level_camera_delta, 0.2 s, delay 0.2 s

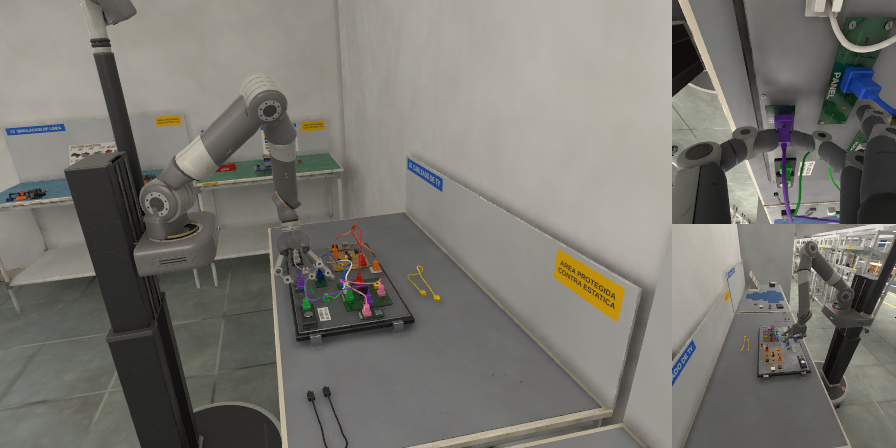R -161 672 1220, 10 95 -31, 99 -7 14, 9, tips 0 -17 157, 30 97 176, 0 15 160, -30 108 170. Base. Camera 739, -2 36 93, 100 6 0

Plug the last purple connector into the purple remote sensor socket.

R500514498500500500491t500520487i500500500m500465474r500501500 B500500500
